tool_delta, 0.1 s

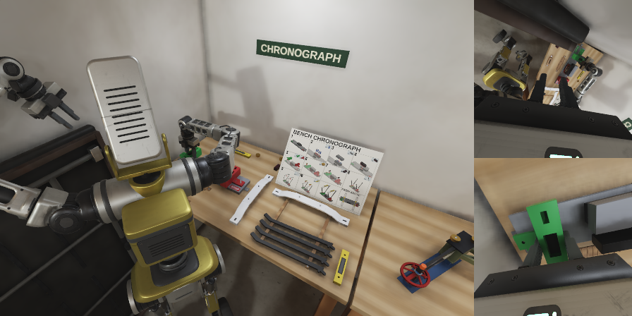R -269 813 1084, 1 100 0, 83 -1 -55, 39. L -557 383 706, 28 91 30, 32 -38 87, 26. Base. Camera 886, -1 61 79, 100 1 0

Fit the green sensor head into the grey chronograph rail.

R500500516500500500490 L500500500 B500500500
